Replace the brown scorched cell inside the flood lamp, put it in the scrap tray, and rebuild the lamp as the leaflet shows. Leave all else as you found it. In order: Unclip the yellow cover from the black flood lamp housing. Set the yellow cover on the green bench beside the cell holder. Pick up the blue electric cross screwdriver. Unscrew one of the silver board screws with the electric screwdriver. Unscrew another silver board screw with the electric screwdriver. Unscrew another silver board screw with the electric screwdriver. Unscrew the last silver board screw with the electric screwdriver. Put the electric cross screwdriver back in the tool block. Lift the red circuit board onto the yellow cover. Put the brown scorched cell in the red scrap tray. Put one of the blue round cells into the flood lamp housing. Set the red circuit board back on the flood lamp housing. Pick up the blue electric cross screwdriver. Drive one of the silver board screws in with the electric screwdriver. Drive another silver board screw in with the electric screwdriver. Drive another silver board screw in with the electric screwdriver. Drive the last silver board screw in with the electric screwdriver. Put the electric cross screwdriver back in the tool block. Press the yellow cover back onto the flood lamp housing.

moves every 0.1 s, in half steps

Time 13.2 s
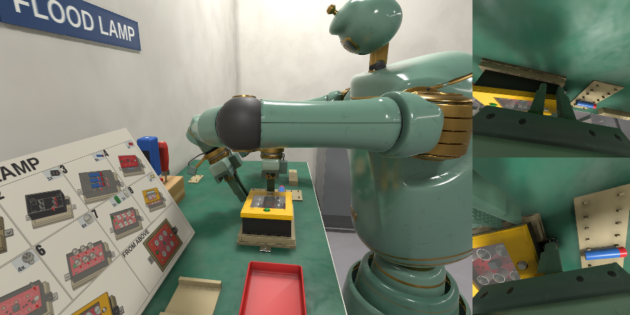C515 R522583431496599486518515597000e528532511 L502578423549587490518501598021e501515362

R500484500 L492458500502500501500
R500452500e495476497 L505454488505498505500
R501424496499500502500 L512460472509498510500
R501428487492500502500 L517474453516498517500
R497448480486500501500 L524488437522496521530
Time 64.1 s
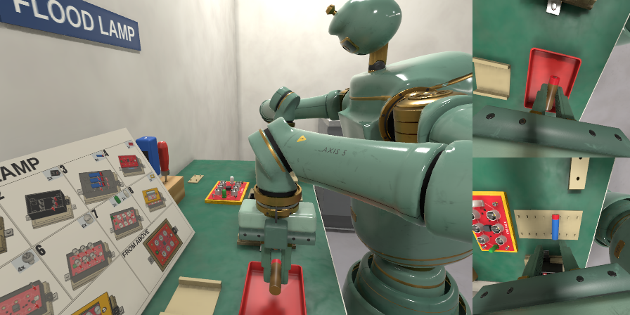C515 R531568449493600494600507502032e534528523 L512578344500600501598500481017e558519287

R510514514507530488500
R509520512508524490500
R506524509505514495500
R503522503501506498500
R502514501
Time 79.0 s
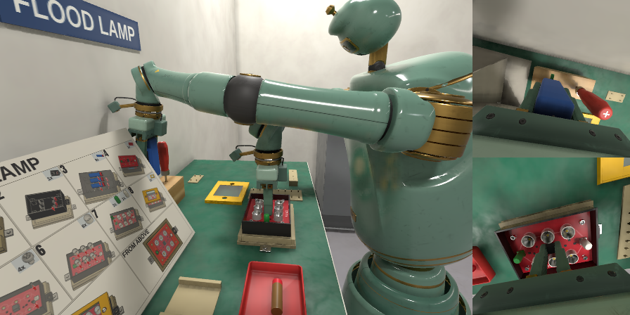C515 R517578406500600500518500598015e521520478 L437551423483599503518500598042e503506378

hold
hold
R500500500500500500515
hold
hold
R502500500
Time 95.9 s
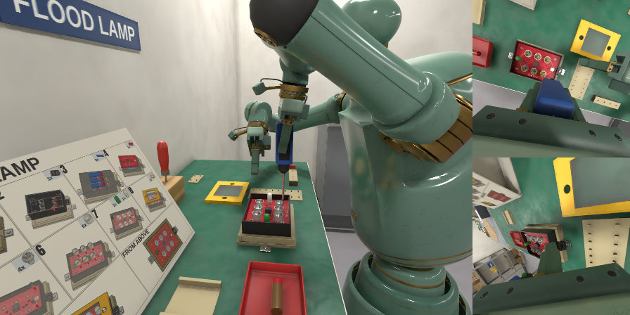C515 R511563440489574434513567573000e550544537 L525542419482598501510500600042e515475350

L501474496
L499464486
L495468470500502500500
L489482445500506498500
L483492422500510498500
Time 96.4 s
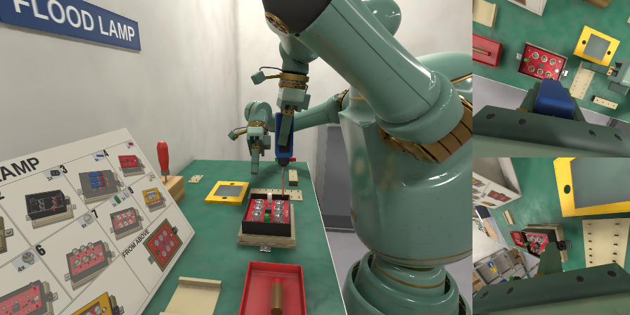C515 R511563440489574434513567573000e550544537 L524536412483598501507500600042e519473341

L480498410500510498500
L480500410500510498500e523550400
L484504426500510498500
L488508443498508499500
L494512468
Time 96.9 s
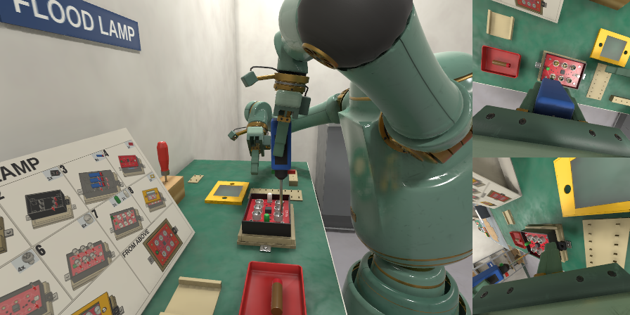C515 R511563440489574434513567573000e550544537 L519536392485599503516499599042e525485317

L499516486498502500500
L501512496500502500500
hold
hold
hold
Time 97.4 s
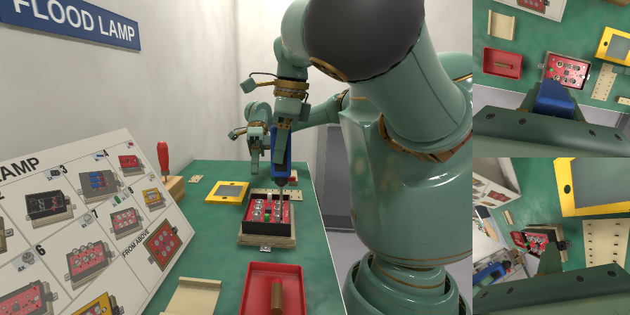C515 R511563440489574434513567573000e550544537 L519539389485599503518500598042e525487315

L502502501
L502510501
L502516500
L502518500
L500520500
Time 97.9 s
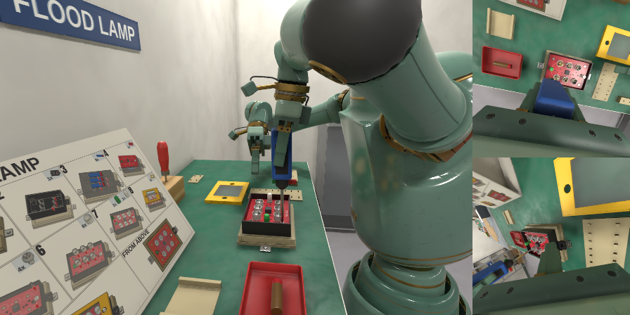C515 R511563440489574434513567573000e550544537 L519541390485599502518500598042e524488315

L500520500500500500500
L500516500
hold
L500514498
hold
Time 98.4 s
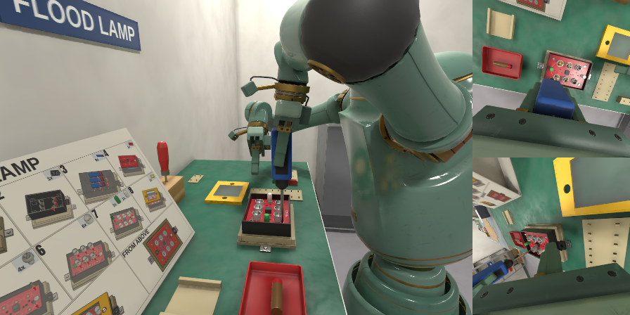C515 R511563440489574434513567573000e550544537 L519541390485599502518501598042e524488316

hold
hold
L500514500
hold
hold
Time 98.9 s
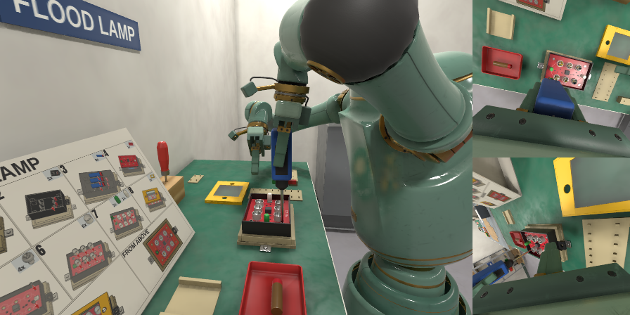C515 R511563440489574434513567573000e550544537 L519541390485599502518501598042e524488316

L500514498
hold
hold
L500514500
hold
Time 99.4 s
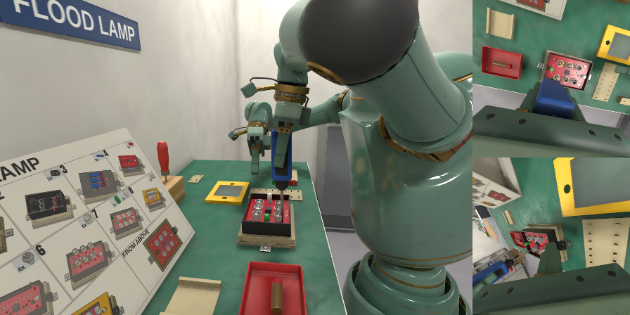C515 R511563440489574434513567573000e550544537 L519542390485599502518501598042e524488316

hold
L500514498
hold
hold
L500514500
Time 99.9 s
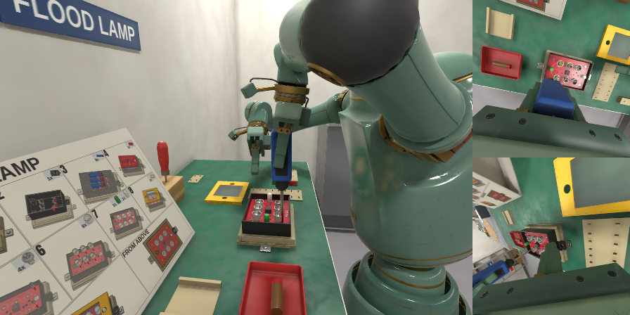C515 R511563440489574434513567573000e550544537 L519542390485599502518500598042e524488316

hold
L500514500
hold
L500514498
hold
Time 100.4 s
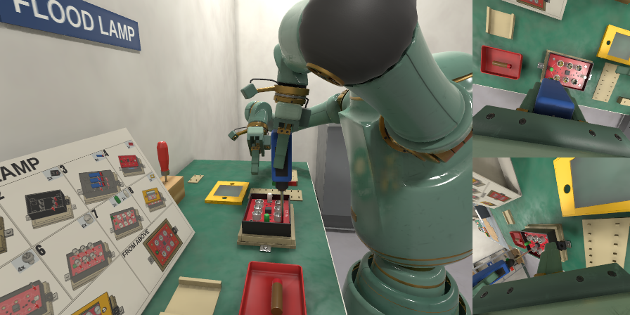C515 R511563440489574434513567573000e550544537 L519542390485599502517501599042e524488316

L500514498
hold
hold
hold
hold
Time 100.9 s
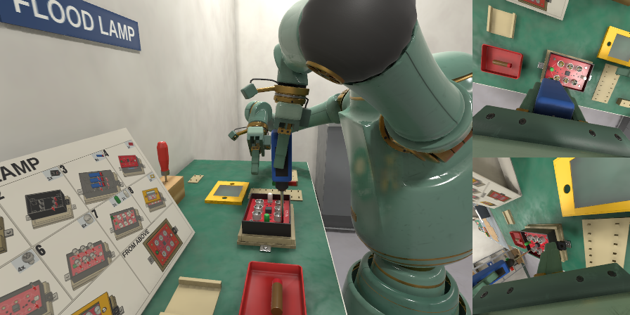C515 R511563440489574434513567573000e550544537 L519542390485599501515501599042e524488316

hold
hold
hold
L500508498500490500500
L500500498500480500500
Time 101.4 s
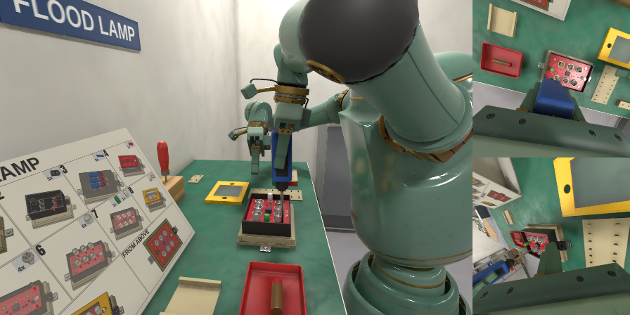C515 R511563440489574434513567573000e550544537 L519542389485599501511500599042e524488316

L500486500500484500500
L500470500
L492458502500500502500
L481458505500504502500
L455472509500508502500
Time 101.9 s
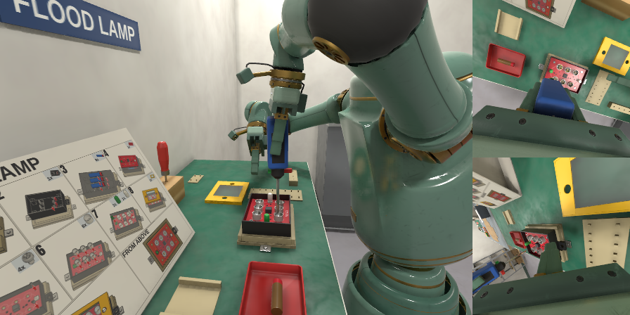C515 R511563440489574434513567573000e550544537 L515534390484599501508500600042e526483317

L433490512500512502500
L433506512501514504500
L449516510501512504500
L474522504
L492522502500502502500
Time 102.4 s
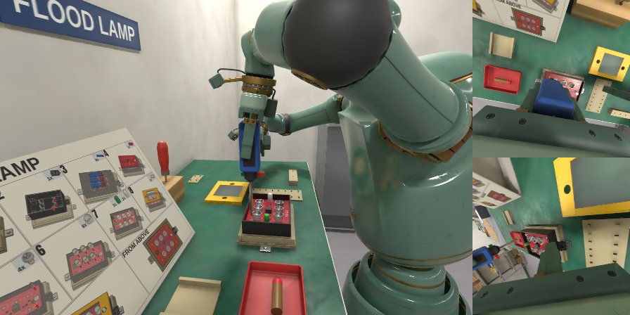C515 R511563440489574434513567573000e550544537 L502538392483599503517500599042e521489319

L500514500500502502500
hold
hold
hold
L502502501
L502510501
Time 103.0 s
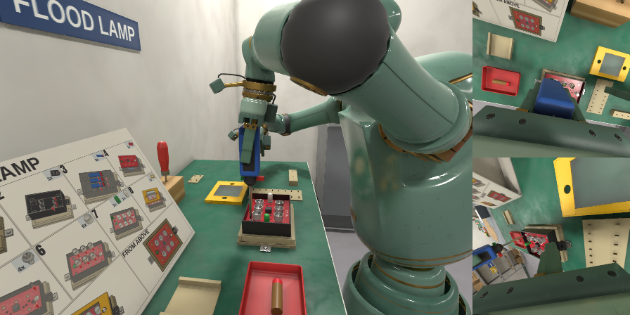C515 R511563440489574434513567573000e550544537 L502540392482598503518500598042e521490319

L502516501
L502518500
L502520500
hold
hold
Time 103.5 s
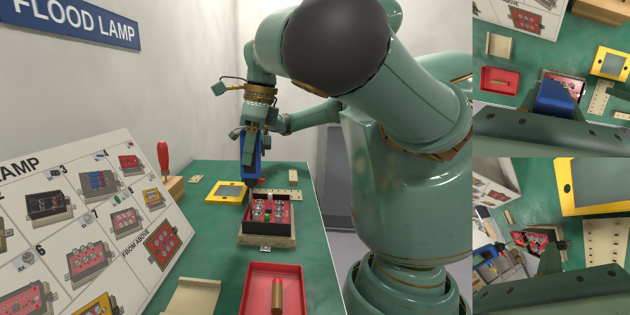C515 R511563440489574434513567573000e550544537 L503541393482598503518501598042e520491319

L500518498
L500516498
hold
L500516500
hold
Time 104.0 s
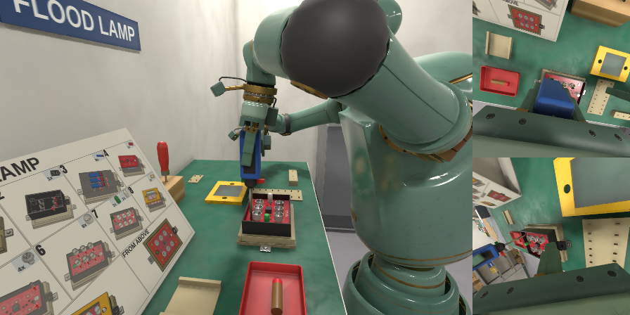C515 R511563440489574434513567573000e550544537 L503541393482598503517500598042e520491319

hold
hold
hold
L500516500
hold
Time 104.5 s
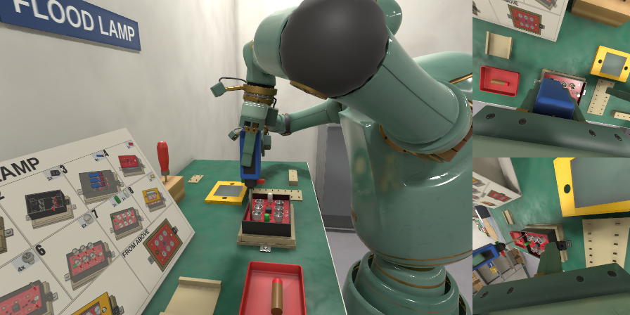C515 R511563440489574434513567573000e550544537 L503542393482598503518501598042e520491319

hold
L500516498
hold
L500516500
L500516500
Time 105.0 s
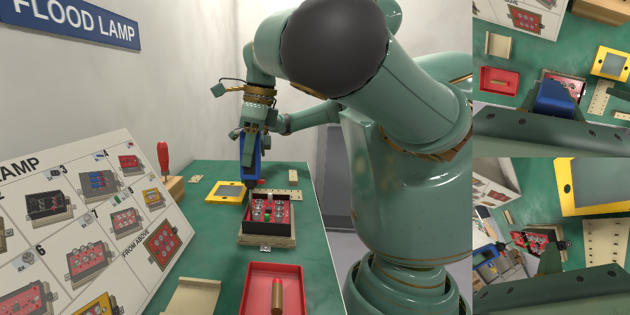C515 R511563440489574434513567573000e550544537 L503542393482598503518500598042e520491319

hold
L500516498
hold
L500516500
L500516500
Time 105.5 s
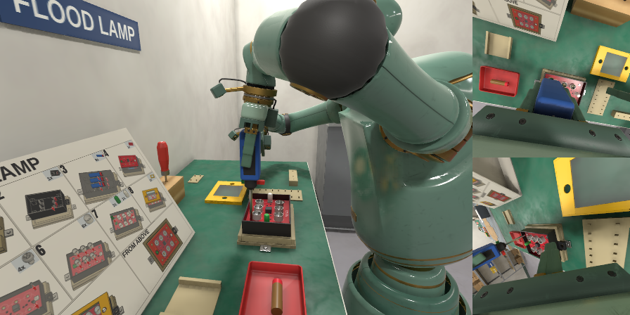C515 R511563440489574434513567573000e550544537 L503542393482598503518500598042e520491319

hold
hold
L500516500
hold
hold
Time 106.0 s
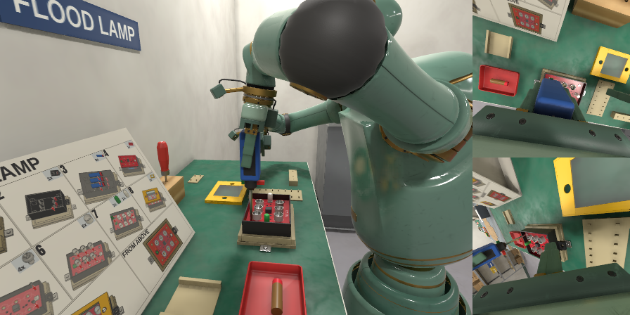C515 R511563440489574434513567573000e550544537 L502542392482598502516500599042e520491319

hold
hold
L502516500
hold
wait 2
L500510498501490498500
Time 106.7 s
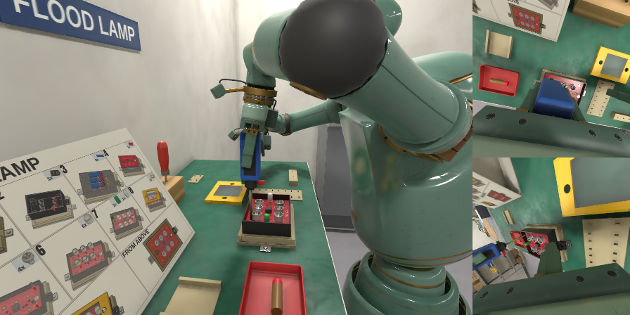C515 R511563440489574434513567573000e550544537 L503542393482598502516501599042e520491319

L500502498501478498500
L502486500500482500500
L502468500
L500448502500500500500
L493440506
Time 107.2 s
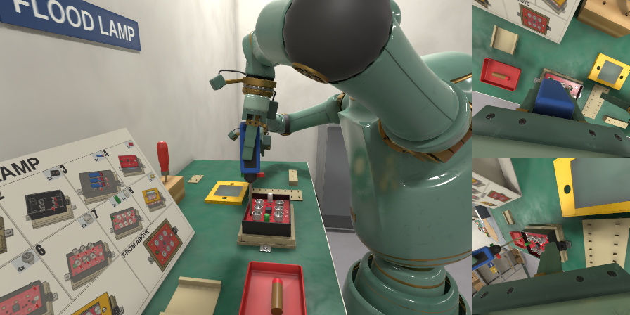C515 R511563440489574434513567573000e550544537 L502536392482598501505500600042e522486320

L471456515500502502500
L445480528500504502500
L421494538500504502500
L408498545501504504500
L401500549501506506500
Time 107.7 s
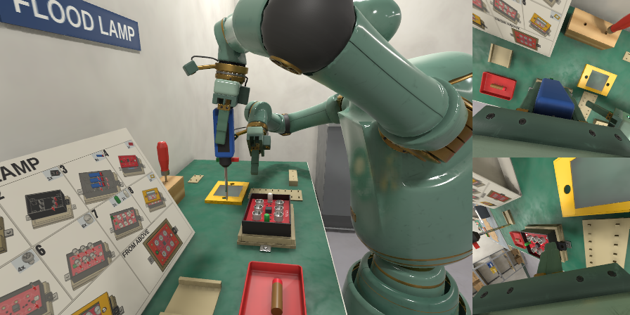C515 R511563440489574434513567573000e550544537 L486531400482598501508500600042e516485330

L399500549501506506500
L399500549501506506500
L401500549501506506500
L399500549501506506500
L401500549501506506500
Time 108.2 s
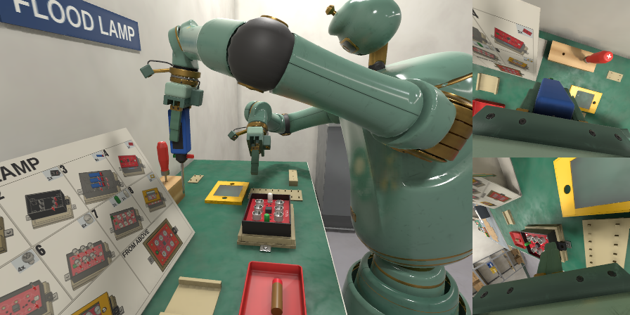C515 R511563440489574434513567573000e550544537 L461532412479598502513500599042e507491350

L408500545501504506500
L419500540502504508500
L441500529501504506500
L462498520
L482496509
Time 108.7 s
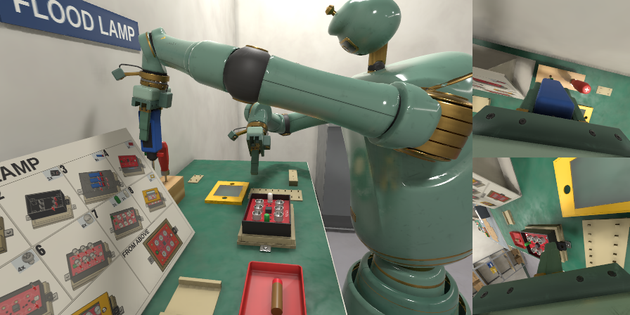C515 R511563440489574434513567573000e550544537 L439533422477597504517500599042e505496373

hold
hold
hold
L502500501
L503506503
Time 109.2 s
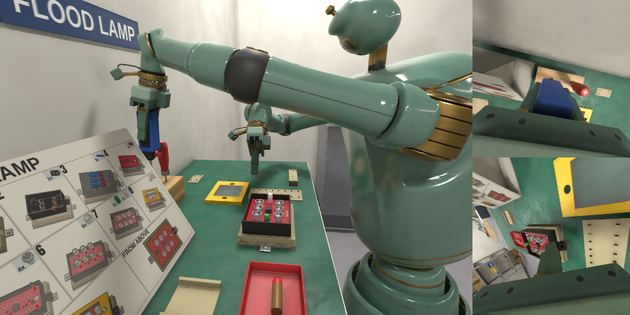C515 R511563440489574434513567573000e550544537 L439533423476597504517500599042e505496373

L500514502500502500500
L499518502500502498500
L498516500
L500510500
hold
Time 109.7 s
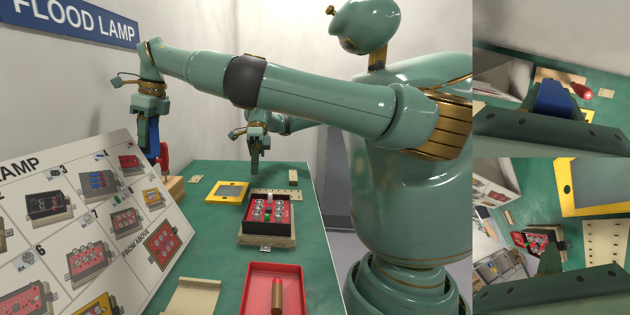C515 R511563440489574434513567573000e550544537 L438537423478597504518500598042e504499374

L500498500
hold
hold
L500512500500500500500
L498528499500500498500
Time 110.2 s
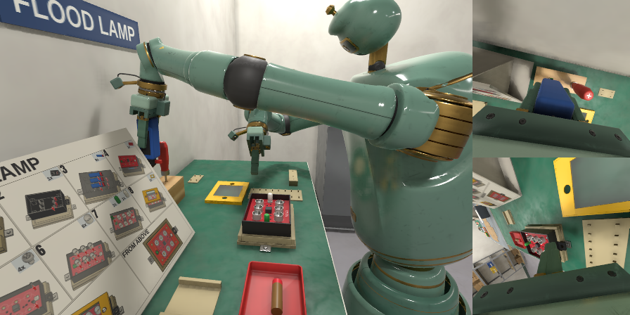C515 R511563440489574434513567573000e550544537 L438538423478597504518500598042e504499375

L494554499499500494500
L490572500498500492500
L496544501
L502520500500500500500
L501508498
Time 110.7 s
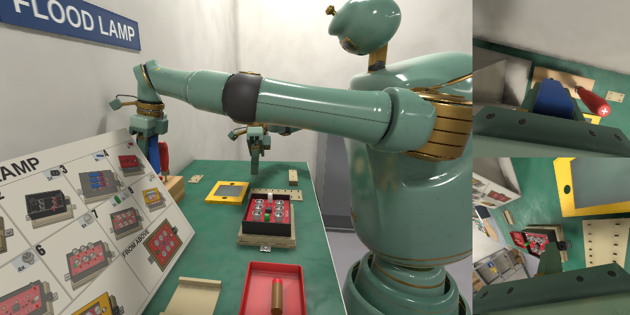C515 R511563440489574434513567573000e550544537 L437550423482598503518500598042e503506376

L500504498500500500522
hold
hold
hold
hold
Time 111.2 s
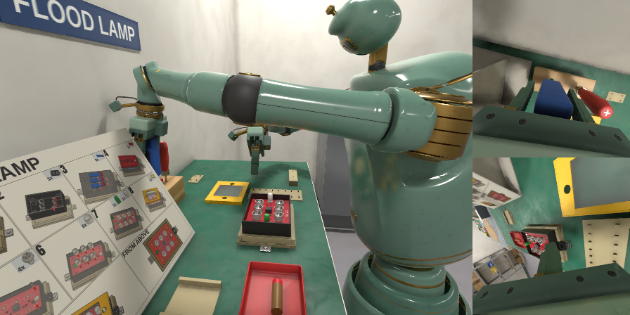C515 R511563440489574434513567573000e550544537 L437551423482598503518500598064e503506376

hold
hold
R495500514504500499540 L516498498
R487502530510500498540 L532498494
R474504554518500498540 L557496488
R463506577524500496514 L581498486501500498500
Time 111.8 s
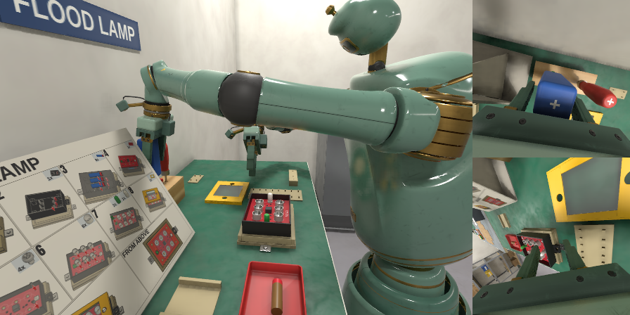C515 R508564446490579440514561578046e550540539 L443551422481598503518500598064e502505367

R458506590528502495500 L592506496505500495500
R455506593528502495500 L590516513508502490500
R456512591528500495500 L586530532515502484500
R461518584526500496500 L584540548520502481486
R472532562522502497500 L582544556522504480500
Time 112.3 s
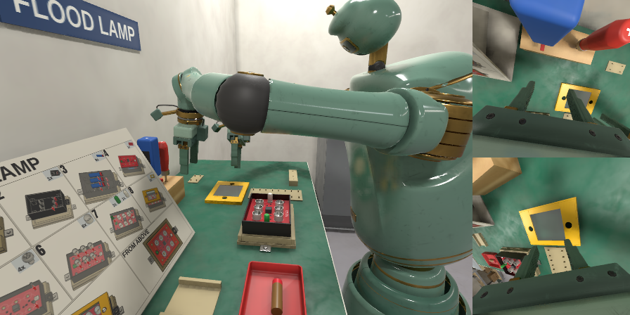C515 R496567470493591460516541590050e550530542 L466557428490598514519488598051e502507354

R483544539514502497500 L580544557522504482500
R492542518508500498500 L575548554522504482500
R498530507 L567554547520504483500
R502514500 L550562535516502488500
L532564521511502493500
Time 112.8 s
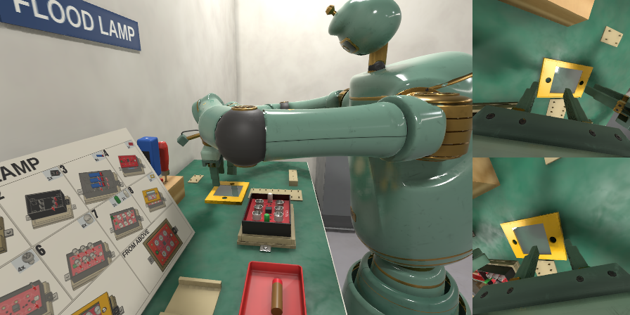C515 R493576476494594466517534592050e550531541 L483569440504595531518469593050e501520354

L515550511
L505532503
L502514501
hold
hold
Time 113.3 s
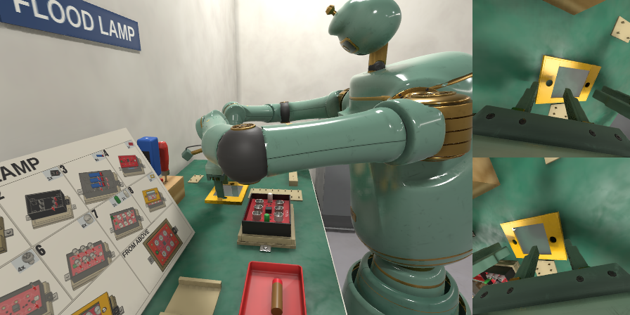C515 R493576475494594466517534592050e550531541 L486579443506594534519466592050e502526354

R501512498 L502510500500500498500
R501526498 L502524501
R499532496500500502500 L503532503500498498500
R501530494 L503532503
R502520489 L502520510
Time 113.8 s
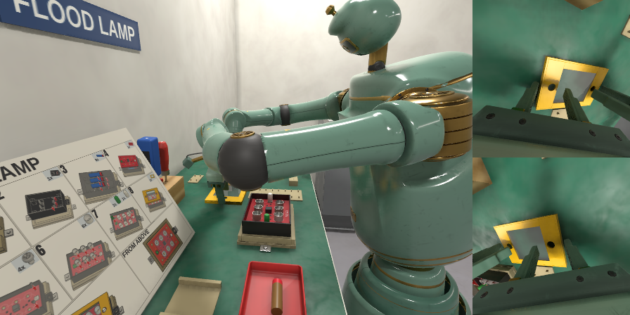C515 R493582474493594466517534592050e550534541 L486585443507594533517466592050e502529355

R499508486 L503506514
R498500490 L502500510
hold
L503500505
hold
R499496494 L503498505
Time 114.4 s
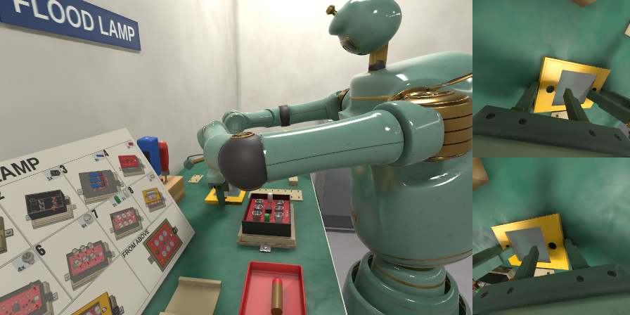C515 R493583473493594467518533593051e549535540 L487586444507594532517467593051e502529356

R499482494 L503482505
R501462494 L503462505
R503432489 L506432501
R507414480 L512414491
R517422459496500499500 L522422470
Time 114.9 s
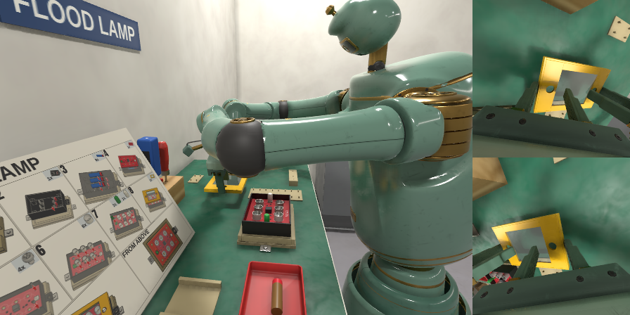C515 R493571472493594468518533593052e548529540 L487574443506594532517467593051e501522355

R528444438495498497500 L533444449501500496500
R539472414495498495500 L544470426501500494500
R547490398495498495500e463520460 L550490412501500494500
R552500391493498498500 L555498404501500494500
R552502391493498498500 L554500402499500494500
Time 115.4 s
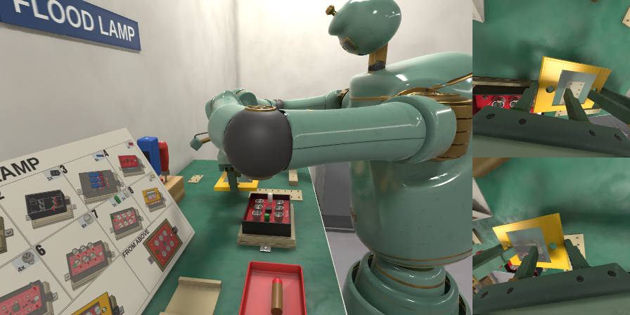C515 R504565451497594466518534592052e540529531 L497567422509595531515468593052e506517333

R552502391493498496500 L555502404499500494500
R552502393493498496500 L555502404499500494500
R547502398 L552502411501500494500
R543502407493500498500 L547502423501500494500
R532500430 L536500444
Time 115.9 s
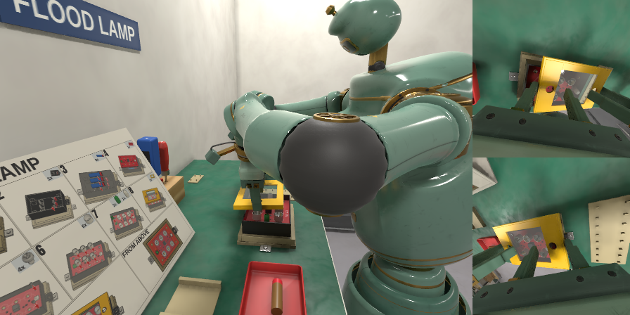C515 R517566426501593464519535592053e529532514 L510568396512595529514470594052e521517310

R520500456496498499500 L523498470
R508498475 L512498491501500498500
L506500501
R500498492494500501500
hold
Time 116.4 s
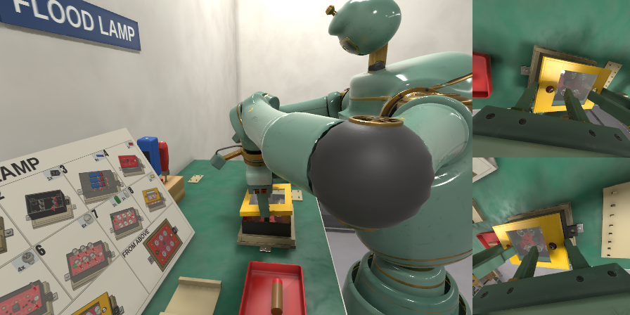C515 R519566420502593464519536592052e528532510 L513568391513595528514470595052e525517306

hold
hold
R499502496 L502502510501500498500
R498508499494502499500 L503506512501502498500
R498514499 L503510512501502498500
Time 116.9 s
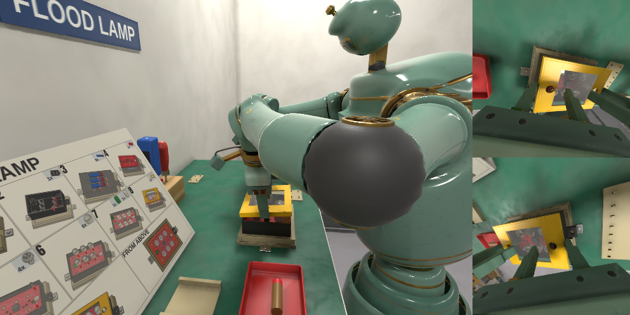C515 R519567421502593463520536591052e528533511 L513569392514595527514471595052e524518307

R501514496 L504512509
R503508489 L507508502
R505502486497500503500 L508504500504500501500
R503506487501500512500 L508512500508500508500
R502512491506500517500e495500487 L507518502514500515500
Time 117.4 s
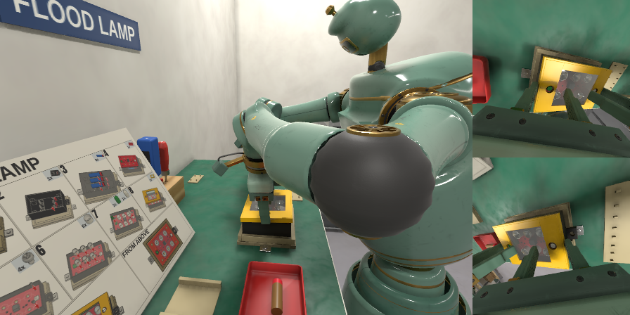C515 R520571420498593464518535592052e528535510 L513573391510595529516470594052e526519305

R504508501503500514500 L505512495511500512500
R501502512499500506500 L505504486
R485506532500500502500 L518502471504498501500
R467510543 L530504462504498501500
R476514528 L524510473
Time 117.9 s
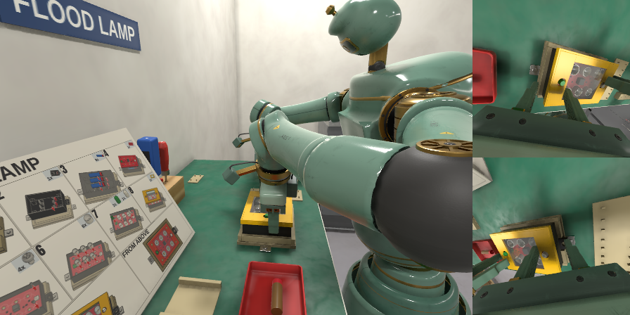C515 R517573426494594466517535592050e530535515 L517574385506594533516466593050e535521298

R493518512 L508518492
R499520502 L500518500
R500516500502500501500 L500514500
L500512500
hold
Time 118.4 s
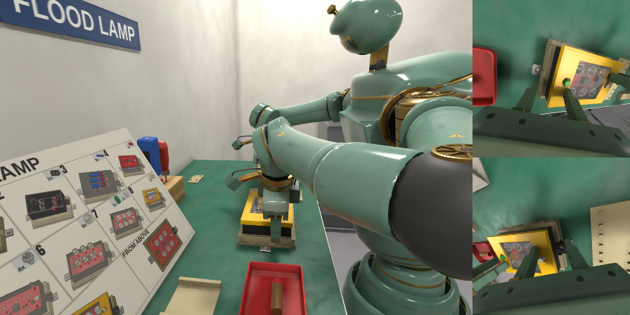C515 R516575427493593465516536592051e531536516 L518577384506594535516465592051e538522296

hold
R500502500 L502500500
R500488500 L502486500
R501458504 L501458496
R504430509504500499500 L499432488496500501500
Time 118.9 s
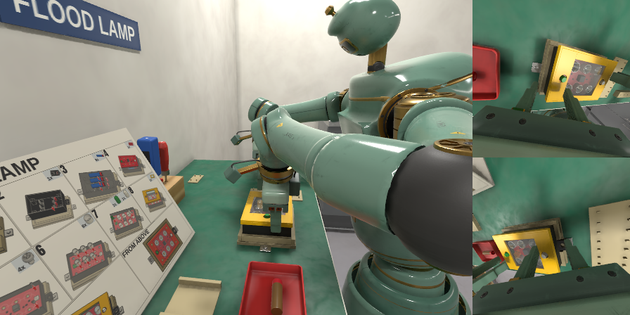C515 R515569428493594466517534593050e530533516 L518571383506594534516466593050e538521296

R509424529510500498500 L497426470490500502500
R509432547514500497540e502444518 L493432454486500501540
R511442553514500497500e510452522 L492444449486500501500
R510454549514500497500 L492456450486500501500
R507468535512500497500 L495468462488500501500
